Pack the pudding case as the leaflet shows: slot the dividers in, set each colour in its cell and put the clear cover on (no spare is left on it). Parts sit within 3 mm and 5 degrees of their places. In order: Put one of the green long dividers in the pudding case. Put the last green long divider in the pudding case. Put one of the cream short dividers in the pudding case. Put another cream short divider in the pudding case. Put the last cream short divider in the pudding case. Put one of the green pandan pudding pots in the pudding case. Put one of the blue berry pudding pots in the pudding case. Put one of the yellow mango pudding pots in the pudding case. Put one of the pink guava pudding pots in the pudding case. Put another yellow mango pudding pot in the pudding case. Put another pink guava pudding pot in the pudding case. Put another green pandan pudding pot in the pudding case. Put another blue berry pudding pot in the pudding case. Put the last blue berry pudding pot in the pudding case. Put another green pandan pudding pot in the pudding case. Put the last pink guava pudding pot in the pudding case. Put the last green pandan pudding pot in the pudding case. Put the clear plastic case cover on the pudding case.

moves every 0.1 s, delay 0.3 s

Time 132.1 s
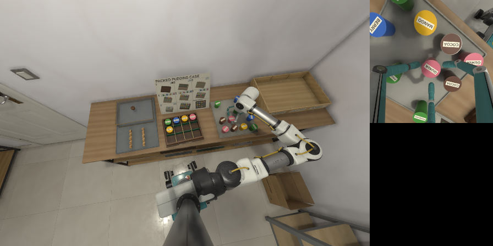C567 R595727359500600500404500472059t500464699i531518699m469518699e641652279

hold
hold
hold
Rt500502500i498499500m502499500
Rt500505500i496498500m504498500
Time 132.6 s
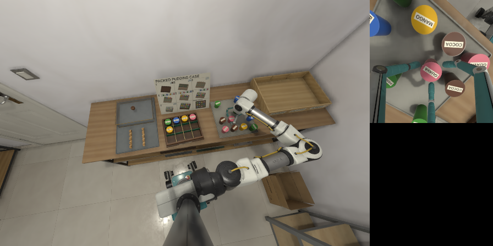C567 R595732359500600500404500472059t500464699i531518699m469518699e641652279

hold
Rt500505500i496498500m504498500
Rt500500501i500500501m500500501
Rt500504499i495497499m505497499
Rt500509498i489493497m511493497
Rt500512497i485491496m515491496
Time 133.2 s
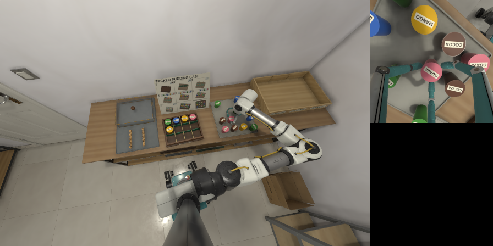C567 R595732359500600500404500472048t500470699i527516699m474515699e641652279

R500497498
R499489499i487493497m512493497
R499479499t500508498i489494497m511494497
R498466499i490494498m510495498
R496458498t500507499i491494498m509495498
R493461497
R491470497t500506499i491495498m508495498
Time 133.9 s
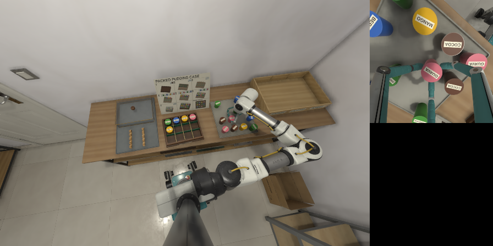C567 R595729359500600500404500472043t500472699i525515699m476514699e641652279

R492481498i492496498
R495490498t500505499i493496498m507496498
Rt500504499m506496498
Ri494496498
hold
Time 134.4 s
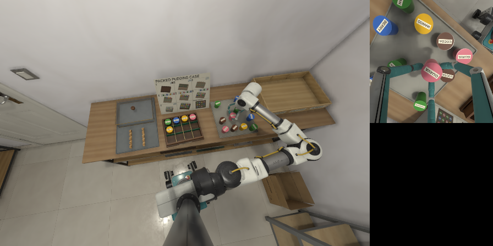C567 R593717359500600500404500472044t500472699i525515699m476514699e640652280

Rt500506499i492496498m508496498
R494496498t500507499i490495498m509495498
R485492496
R470490493
R454491490500499500500i492495498m508496498
R440494488t500505498i493495498m507497498
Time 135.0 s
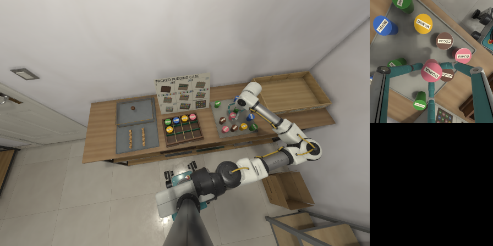C567 R593716359500600500404500472044t500472699i525515699m476514699e640652280

R433497486t500504499i494496499
R429498485500499500500m506497499
R428498485t500506499i491495498m508495498
R427498484500499500500t500507498i490495497m509495498
R427498484t500507499e472507547
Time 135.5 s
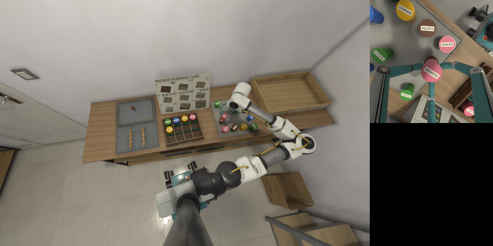C567 R575714355500600500404500472044t500472699i525515699m476514699e637653289

R427499484500499500500t500506499i491495498m508495498e468505548
R428498485
R428499484500498500500
R428499484t500505499i492495498m508496498
R428499484i493496498m507497498
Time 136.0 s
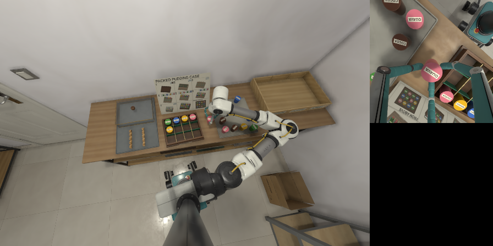C567 R547714350500600500404501471044t500472699i525515699m476514699e626656308

R428498485500499501500
R428498485e442502540
R428498485500499501500e438501537
R432505485e441503531
R439516486
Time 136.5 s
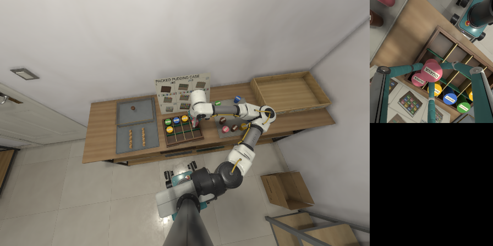C567 R518714344501600500405501469044t500472699i525515699m476515699e606659329

R454527489500499501500
R472534493i492495498m508496498
R488535496
R497530498
R499522498
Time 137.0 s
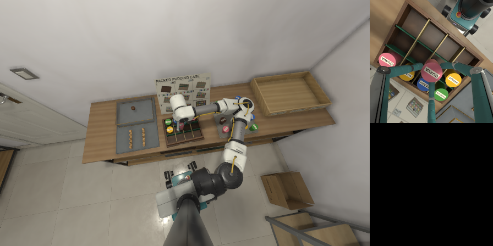C567 R493718339501600500405501468044t500472699i525515699m476515699e583661341

hold
hold
hold
R500500499
hold
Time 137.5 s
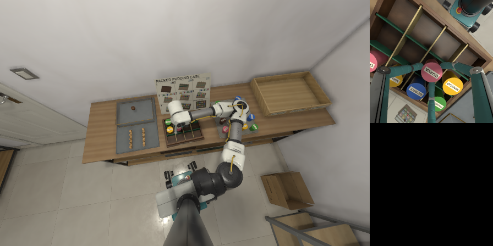C567 R490729338500600500405500467044t500472699i525515699m476515699e581668341

Rt500504499i493497498m505497499
Rt500501500i498499500m502499500
R499499499t500499500i501500500m499500500
R499498499t500498500i501500500m499501500
R499496499t500498500i502501500m498501500
R500487499t500498500i502501500m498501500
R503477499t500495500i504502500m495502500
R518473505500501500500t500495500
R535475511500503500500t500496500
R553484517500504499500
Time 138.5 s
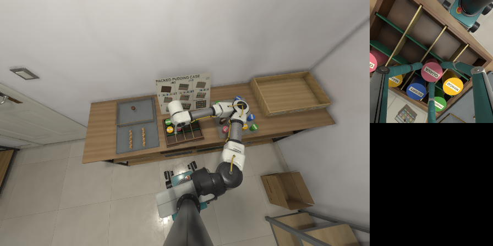C567 R490728338500600500405500467050t500469699i528516699m473516699e581667341

R563491520500504500500m499501500
R567496522500504499500e562492465
R568498523500504500500e562492460
R568498523500505499500e557491459
R569498523500505499500
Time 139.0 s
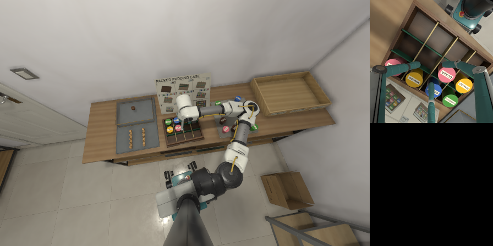C567 R504721343500600500404500471059t500464699i531518699m469518699e595663336

R569498522500505499500
R569498522500505499500
R569499522501504500500
R569499523501504500500
R569499523501504499500
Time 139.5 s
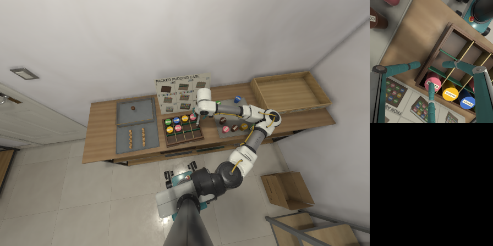C567 R532720353500600500403500477059t500464699i531518699m469518699e616659320

R569498523500505499500
R569498523500505499500
R569498523500505499500
R569498523501505499500
R569498523501505499500
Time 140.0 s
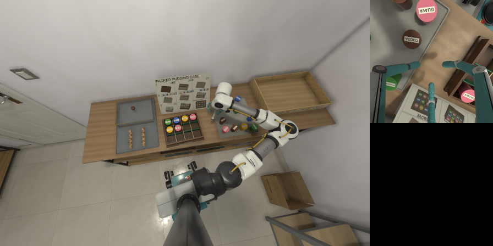C567 R559720363500600500402500483059t500464699i531518699m469518699e629657304

R569499523501505500500
R568499522500504500500
R566501521500504500500
R561504519500504499500
R547509515501503499500
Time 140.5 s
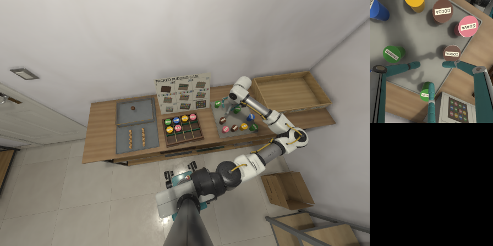C567 R587720373500600500401500490059t500464699i531518699m469518699e635655294

R531512510
R516510505501501499500
hold
hold
hold
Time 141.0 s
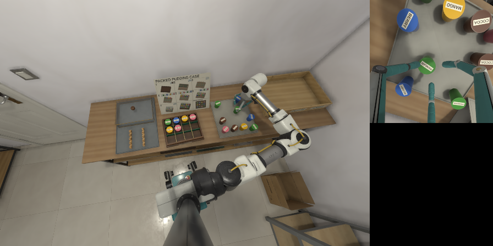C567 R609723380499600500400499494059t500464699i531518699m469518699e636655292

hold
R499506498
R499514498
R499519498
R499519499
R499513499
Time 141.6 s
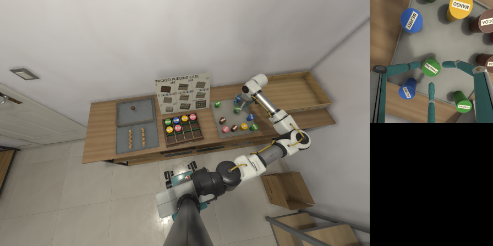C567 R611725381500600500400500495059t500464699i531518699m469518699e636655292

hold
hold
hold
hold
Rt500504500i496498500m504498500
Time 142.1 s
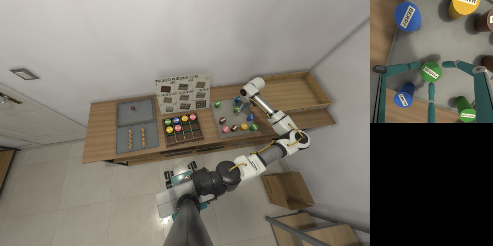C567 R611732381500600500400500495059t500464699i531518699m469518699e636656292

hold
Rt500504500i496498500m504498500
Rt500504500i497498500m504497500
Rt500502500i497498500
Rt500507499i491495498m508495498
Rt500511497i486492496m513492496
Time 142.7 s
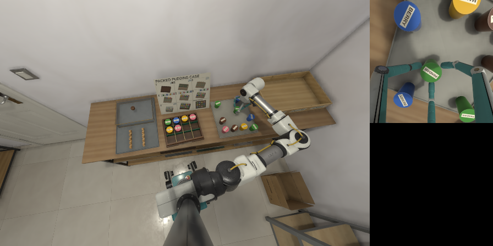C567 R611732381500600500400500495050t500468699i527516699m473516699e636656292

hold
R500493498t500509498m512493497
R500484498i489492497
R499472498
R497461498
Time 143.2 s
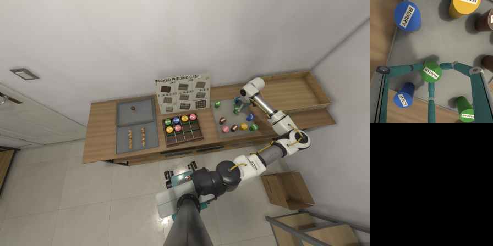C567 R611732381500600500400500495043t500472698i524515699m476514699e636656291

R495459497
R492464496
R492475496t500508498i489493497m510494497
R494485497
hold
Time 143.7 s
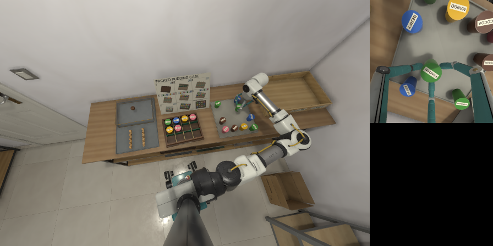C567 R610721381500600500400500495043t500471699i524514699m476514699e636655291

hold
hold
hold
R489494495
R478490491
R460489485500498500500
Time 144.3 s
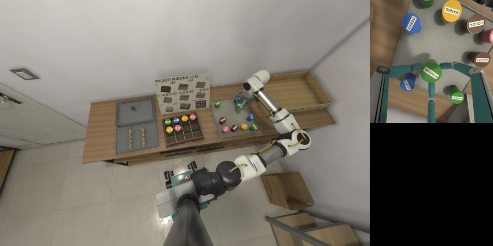C567 R609716380500600500400500495043t500471699i524514699m476514699e636654292

R446492479500496500500i488493497m511493497
R436496475500494500500
R431498474500494500500e496501511
R429498473500494500500e493500516
R429498473500494500500
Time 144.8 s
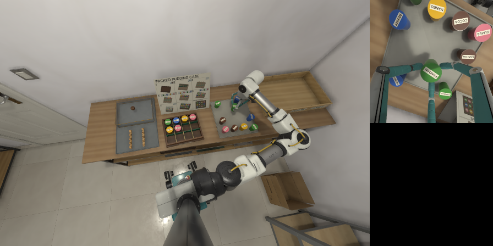C567 R596714375500600500400500492043t500471699i524514699m476514699e635654293

R429498472500494500500
R429499472499494501500
R429499472499495501500
R429499472499495501500
R429499472500494500500e473503536
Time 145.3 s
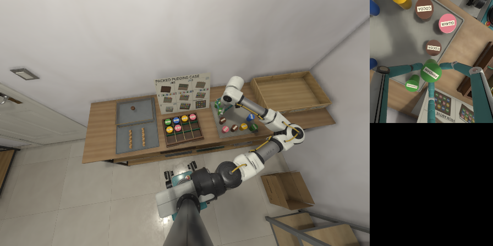C567 R568714365501600501401501484043t500471699i524514699m476514699e632655299

R429498472500494500500
R429498473500494500500
R429498473500494501500
R429499473500494501500
R430500473500494501500
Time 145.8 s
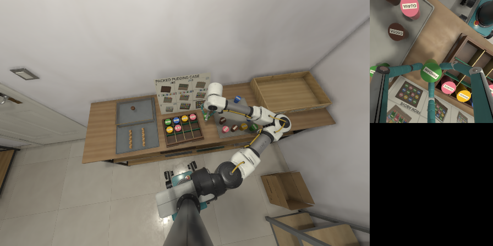C567 R540714355501600501403501476043t500471699i524514699m476514699e622657314

R435509474500495501500i490492497e453507534
R443520478500496500500e457511528
R461530484499497500500e473515516
R479535491
R493534495
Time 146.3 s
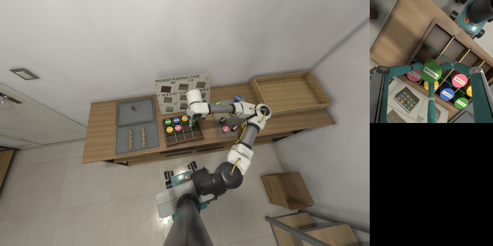C567 R513715345500600501405501469043t500471699i524514699m476514699e603659331

R499528497t500509498i488493497
R499518498
hold
R499502499501500501500
hold
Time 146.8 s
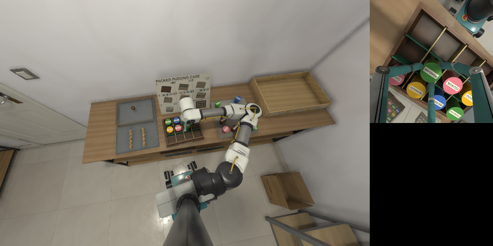C567 R506728342501600500406500467043t500471699i524514699m476514699e596665335

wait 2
Rt500504500i494496499m505496499
Rt500499500i500500501m500500501
R499498499i501501500m499501500
R500496499t500499500i501501500m499501500
R500486499t500498499i502501499m498501499
R503476499t500497500m498501500
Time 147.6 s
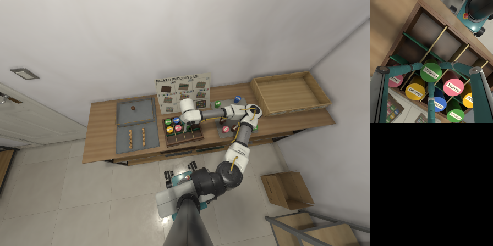C567 R506730342500600500406500467045t500470699i525514699m475514699e597667334

R519473502500502500500t500495500i505503500m496502500
R538476505500504499500t500497501m496502501
R557484508500506499500t500498501
R567491509500507500500m498501500
R572496509500508500500
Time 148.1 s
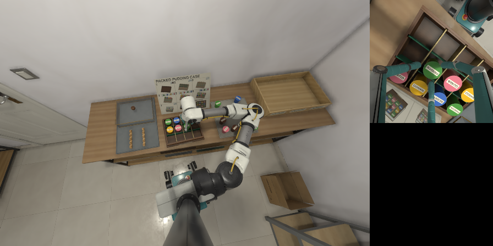C567 R509723342500600500405500468055t500465699i529517699m471517699e598664334

R573498510500508500500
R573498510500508499500
R573499511500508499500
R573498511500508499500
R574498510500508499500
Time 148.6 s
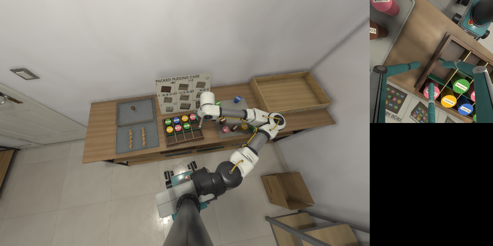C567 R536721347499600500403499477059t500464700i531518699m469518699e619660317

R574498510500507499500
R573498510500507500500
R573498511501508500500
R573499510501508499500e518491456
R574499510501508499500
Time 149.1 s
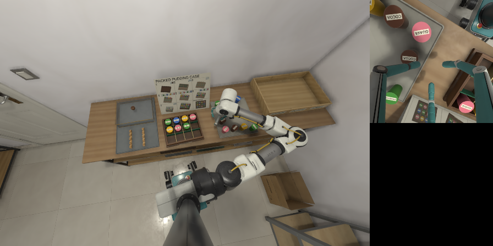C567 R565721352500600500401500488059t500464700i531518699m469518699e634655296

R574498510500508499500
R574498511500508499500
R573498510500508499500
R573498511501508499500
R573499510501508499500e503499487
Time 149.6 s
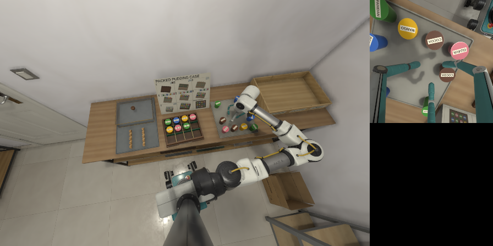C567 R595720357500600500400500499059t500464700i531518699m469518699e641651278

R571501510501507500500
R566504509500507500500
R551509506500505499500
R533512504
R517510501
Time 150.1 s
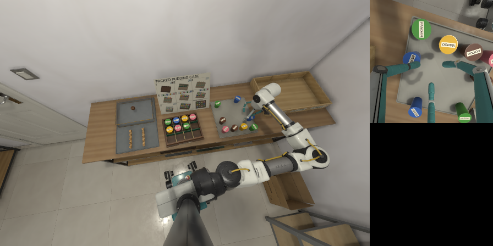C567 R624721362499600500400499510059t500464700i531518699m469518699e643650271

R507505500501501499500
hold
hold
hold
R499506499500500500500
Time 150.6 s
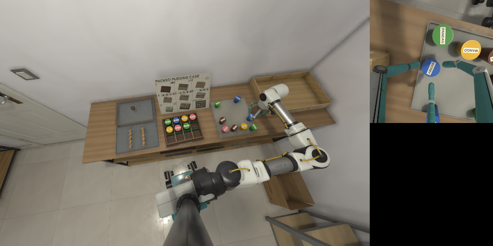C567 R635725363500600500401500513059t500464700i531518699m469518699e642650271

R498514500
R498520500
R499519499
R499513498
hold
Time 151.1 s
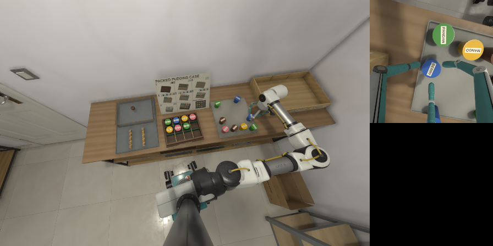C567 R635727364500600500401500514059t500464700i531518699m469518699e642650271

R499501499
hold
hold
hold
Rt500505500i496498500m504498500
hold
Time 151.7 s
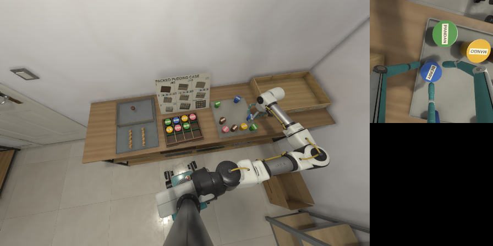C567 R635732364500600500401500514059t500464700i531518699m469518699e642650271

Rt500505500i496498500m504498500
Rt500504500i496498500m504498500
Rt500504499i496497499m505497499
Rt500508498i490494498m510494498
Rt500511497i487492496m513492496
Rm511493497
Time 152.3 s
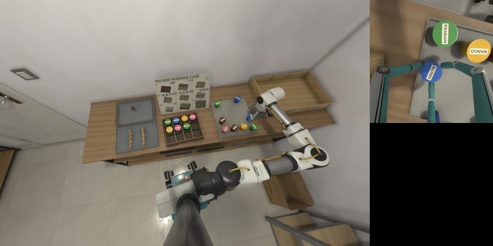C567 R635732364500600500401500514048t500470700i526516699m473516699e642650271

R499493498t500508498i489493497m510494497
R499484498i490494498m509495498
R499472498i491494498
R497461499t500507499m508495498
R495459498
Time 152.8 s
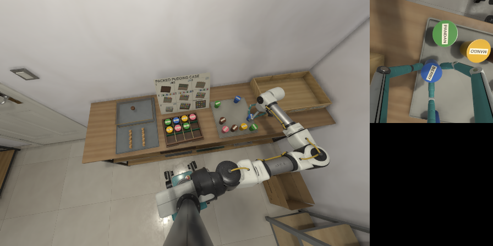C567 R635732364500600500401500514043t500472699i525515699m476514699e642650271

R492464498t500506499i491494498
R491475497i492495498m507496498
R493485498t500505499i493495498m506496498
hold
Ri494495498
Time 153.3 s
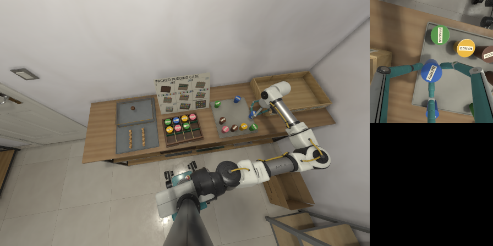C567 R634719363500600500401500514044t500472699i525515699m476514699e642649271

hold
Ri493495498
R498498498
R491494497500502500500
R480490496500504500500e500505502
R464490494500510500500
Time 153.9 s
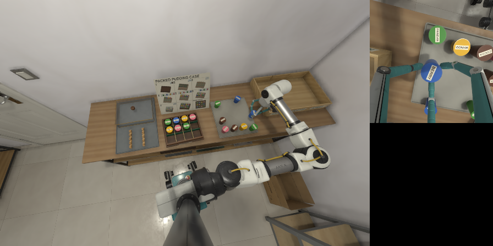C567 R633716363500600500401500514044t500472699i525515699m476514699e642649271

R449492491500515500500
R438496489500520500500
R432497488500523500500
R430498488500525500500
R430498488500525501500
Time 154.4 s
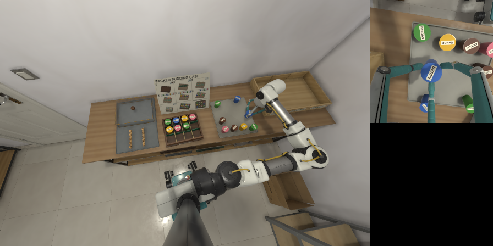C567 R621714362500600500403500525044t500472699i525515699m476514699e642650272

R429499488500525501500
R429499487500525501500
R429499487500525501500
R429498488500525501500
R429498488499525501500
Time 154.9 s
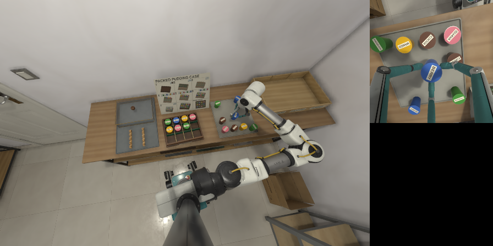C567 R593714358501600501417500555044t500472699i525515699m476514699e641651278

R429498488500526501500
R429499488500526500500
R430499487500526500500
R429498487500525500500e471508548
R429498487500525501500e466506548
